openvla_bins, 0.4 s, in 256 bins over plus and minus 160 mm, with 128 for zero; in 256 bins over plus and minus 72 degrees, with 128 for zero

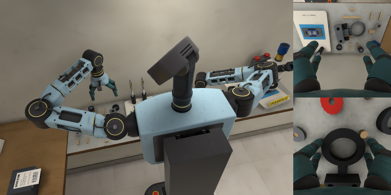R 311 55 1297, 7 68 73, -18 -71 68, 91, tips 19 -47 131, 19 60 132, -19 61 131, -19 -60 131. L -214 -19 1071, 8 68 73, -98 19 -7, 99, tips 19 58 131, 19 -58 131, -19 -58 131, -19 58 131. Base. Camera 1875, -8 -68 -73

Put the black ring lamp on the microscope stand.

128 128 128 128 128 128 143 128 157 122 128 81 121 128 81 121 128 173 121 128 128 128 128 128 128 227 128 128 128 128 128 128 128 128 128 128 128 128 128 128 128
